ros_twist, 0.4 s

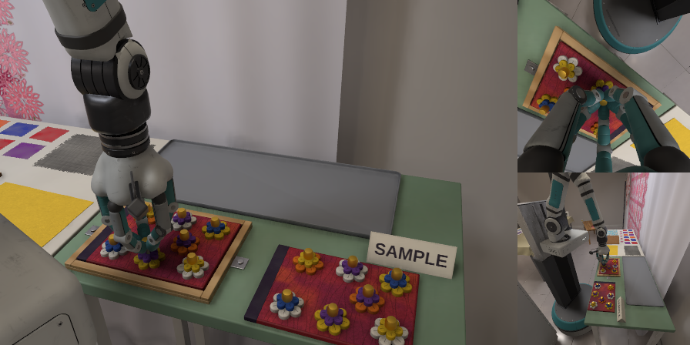R 349 109 56, -1 -1 -100, -7 100 -1, 9, tips 0 -12 146, 12 -4 146, 7 10 147, -7 10 146, -12 -4 147. Base. Camera 65 -366 491, 63 56 -53, 65 -76 -3

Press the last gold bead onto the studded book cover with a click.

twist: {linear: {x: -0.001, y: 0.003, z: -0.020}, angular: {x: 0.00, y: 0.00, z: 0.00}}
gripper: {position: 0.000}
thumb: {thumb_x: 0.000, thumb_y: 0.005, thumb_z: -0.005}
index: {index_x: -0.008, index_y: 0.002, index_z: -0.007}
middle: {middle_x: -0.008, middle_y: -0.010, middle_z: -0.008}
ring: {ring_x: 0.005, ring_y: -0.008, ring_z: -0.007}
little: {little_x: 0.008, little_y: 0.003, little_z: -0.008}
cmd_vel: {linear: {x: 0.000, y: 0.000}, angular: {z: 0.000}}
